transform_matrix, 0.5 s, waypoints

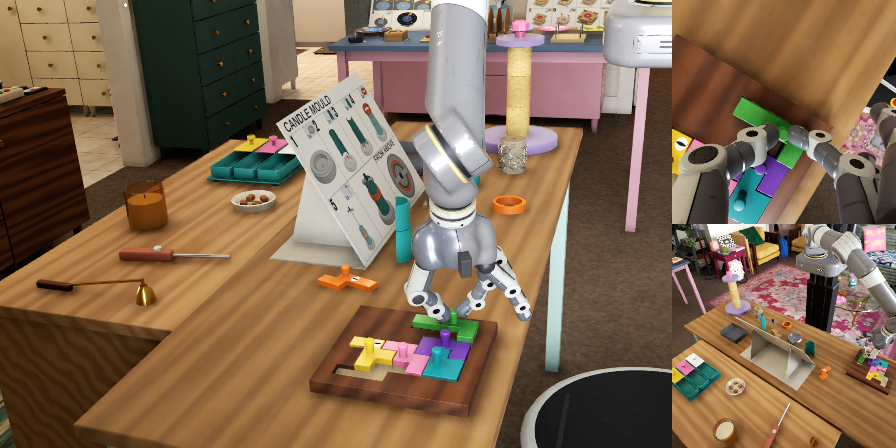R 342 503 57, 7 -30 -95, -88 -46 8, 7, tips 0 -17 175, 30 96 176, 0 13 177, -30 95 176. Base. Camera 115 1490 613, 35 -86 -38, -93 -35 -6
matrix: 0.468 -0.881 0.066 0.342 -0.834 -0.465 -0.298 0.503 0.293 0.085 -0.952 0.057; gripper: 0.007; thumb: 0.000 -0.017 0.175; index: 0.030 0.096 0.176; middle: 0.000 0.013 0.177; ring: -0.030 0.095 0.176
base: 0.000 0.000 0.000

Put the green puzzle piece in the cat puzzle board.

matrix: 0.468 -0.881 0.066 0.342 -0.834 -0.466 -0.297 0.503 0.292 0.084 -0.953 0.048; gripper: 0.000; thumb: 0.000 -0.005 0.170; index: 0.030 0.095 0.176; middle: 0.000 -0.006 0.169; ring: -0.030 0.095 0.177
